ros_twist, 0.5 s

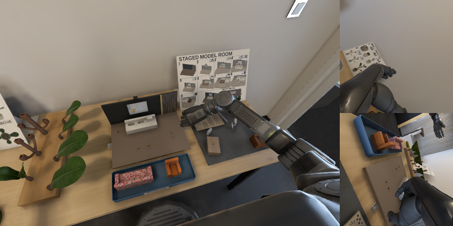R 467 -206 61, 47 24 -85, -33 94 8, 24, tips 15 20 124, 15 73 125, 7 43 74, -10 40 65, -22 40 58. L 248 484 378, 81 -57 13, -57 -82 -4, 96, tips 15 12 123, 21 -106 124, 4 -106 125, -13 -107 122, -28 -104 102. Base. Head -14 50. Camera 65 -19 664, 62 -16 -77, -25 -97 0

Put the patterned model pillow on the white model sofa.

right_twist: {linear: {x: -0.077, y: -0.166, z: -0.015}, angular: {x: -0.11, y: -0.03, z: 0.33}}
right_gripper: {position: 0.024}
right_thumb: {thumb_x: 0.000, thumb_y: 0.000, thumb_z: 0.000}
right_index: {index_x: 0.000, index_y: 0.000, index_z: 0.000}
right_middle: {middle_x: 0.000, middle_y: 0.000, middle_z: 0.000}
right_ring: {ring_x: 0.000, ring_y: 0.000, ring_z: 0.000}
right_little: {little_x: 0.000, little_y: 0.000, little_z: 0.002}
left_twist: {linear: {x: 0.000, y: -0.001, z: 0.000}, angular: {x: 0.00, y: 0.00, z: 0.00}}
left_gripper: {position: 0.096}
left_thumb: {thumb_x: 0.000, thumb_y: 0.000, thumb_z: 0.000}
left_index: {index_x: 0.000, index_y: 0.000, index_z: 0.000}
left_middle: {middle_x: 0.000, middle_y: 0.000, middle_z: 0.000}
left_ring: {ring_x: 0.000, ring_y: 0.000, ring_z: 0.000}
left_little: {little_x: 0.000, little_y: 0.000, little_z: 0.000}
cmd_vel: {linear: {x: 0.000, y: 0.000}, angular: {z: 0.000}}
head: {pan: 0.00, tilt: 0.00}
